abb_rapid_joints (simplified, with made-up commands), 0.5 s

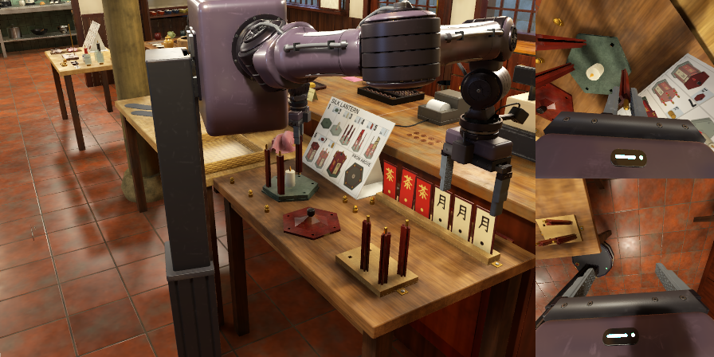R joints 123 72 -124 114 -84 8 115, 411 -350 399, 0 0 -100, 25 -97 0, 110. L joints 66 78 -105 61 -52 13 40, 355 634 174, 0 0 -100, 62 78 0, 19. Torso joints 939. Base. Camera -123 -1087 826, 18 89 -41, 98 -22 -4
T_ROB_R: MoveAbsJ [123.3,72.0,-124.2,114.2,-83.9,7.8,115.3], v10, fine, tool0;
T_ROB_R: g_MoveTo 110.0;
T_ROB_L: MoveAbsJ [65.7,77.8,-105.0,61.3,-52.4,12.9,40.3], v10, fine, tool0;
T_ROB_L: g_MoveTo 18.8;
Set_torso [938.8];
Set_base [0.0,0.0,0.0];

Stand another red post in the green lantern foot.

T_ROB_L: MoveAbsJ [65.7,77.7,-104.9,61.1,-52.8,13.4,40.2], v10, fine, tool0;
T_ROB_L: g_MoveTo 8.8;
